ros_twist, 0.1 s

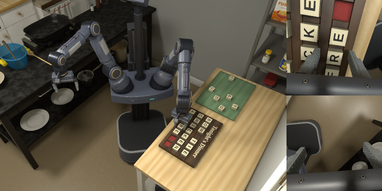R 312 -466 298, 0 0 -100, 0 -100 0, 110. L 496 188 71, 0 0 -100, -64 -77 0, 54. Base. Camera 1422 -132 1338, -69 7 -72, 12 99 -2

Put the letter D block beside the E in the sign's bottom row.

right_twist: {linear: {x: -0.004, y: 0.003, z: 0.002}, angular: {x: 0.00, y: 0.00, z: 0.00}}
right_gripper: {position: 0.110}
left_twist: {linear: {x: -0.166, y: 0.226, z: 0.012}, angular: {x: 0.01, y: -0.02, z: 0.99}}
left_gripper: {position: 0.054}
cmd_vel: {linear: {x: 0.000, y: 0.000}, angular: {z: 0.00}}
